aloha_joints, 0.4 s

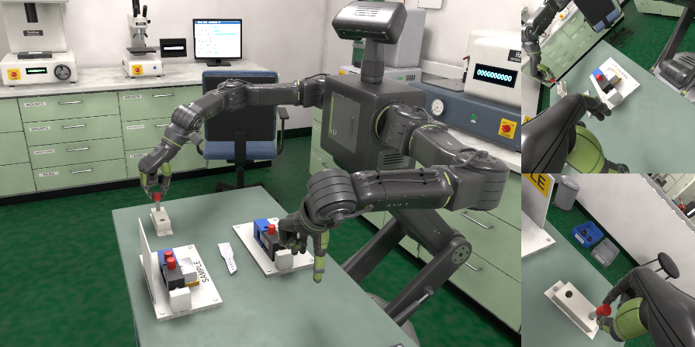R joints 87 21 -88 74 -118 61 -136, 637 -49 82, 1 0 -100, 96 26 1, 5, tips 15 33 124, 16 62 125, 7 44 70, -10 40 62, -21 40 56. L joints 98 77 -93 79 128 -94 -88, 407 431 128, 0 0 -100, 4 100 0, 77, tips 15 -1 124, 24 -92 126, 6 -93 125, -10 -40 66, -22 -39 59. Torso joints 334. Base. Camera 729 1055 611, -31 -86 -40, -94 33 2
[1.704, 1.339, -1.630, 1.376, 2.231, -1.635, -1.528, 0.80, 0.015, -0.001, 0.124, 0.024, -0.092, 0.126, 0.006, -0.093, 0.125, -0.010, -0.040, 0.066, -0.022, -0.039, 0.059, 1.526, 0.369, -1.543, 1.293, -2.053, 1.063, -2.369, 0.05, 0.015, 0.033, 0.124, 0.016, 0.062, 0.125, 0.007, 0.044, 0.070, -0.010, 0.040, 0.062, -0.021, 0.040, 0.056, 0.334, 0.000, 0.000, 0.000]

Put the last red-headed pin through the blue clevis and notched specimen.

[1.704, 1.340, -1.630, 1.376, 2.231, -1.635, -1.529, 0.80, 0.015, 0.000, 0.124, 0.024, -0.092, 0.126, 0.006, -0.093, 0.126, -0.010, -0.041, 0.066, -0.022, -0.039, 0.059, 1.600, 0.353, -1.523, 1.381, -2.029, 1.166, -2.298, 0.00, 0.016, 0.044, 0.121, 0.017, 0.052, 0.122, 0.007, 0.044, 0.066, -0.010, 0.041, 0.058, -0.021, 0.040, 0.053, 0.334, 0.000, 0.000, 0.000]
